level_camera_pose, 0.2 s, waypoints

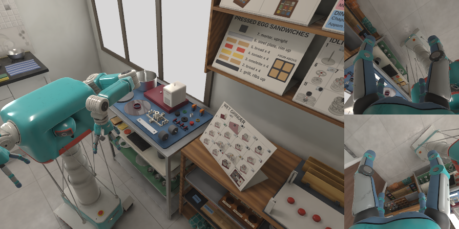R -583 656 474, 0 100 0, 54 0 84, 126, tips 0 -73 123, 72 0 123, 0 72 123, -72 0 123. L -301 739 719, 0 100 0, -54 0 -84, 126, tips 0 73 123, 73 0 123, 0 -73 123, -73 0 123. Base. Camera 1035, 0 63 78, 100 0 0
R354664368500600500554500584126t500500500i500500500m500500500r500500500 L425685430500600500446500416126t500500500i500500500m500500500r500500500 B500500500

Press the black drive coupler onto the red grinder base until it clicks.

R355665368 L425686429 B504500506
